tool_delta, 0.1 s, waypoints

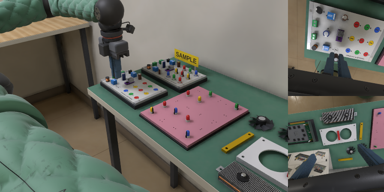R 310 212 420, 0 100 0, -68 0 74, 110. L -114 398 845, 0 100 0, 60 0 -80, 11. Base. Camera 459, -3 50 87, 100 5 0

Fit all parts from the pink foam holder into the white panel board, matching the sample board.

R500501499500500500500 L502500521500500499489 B500500500
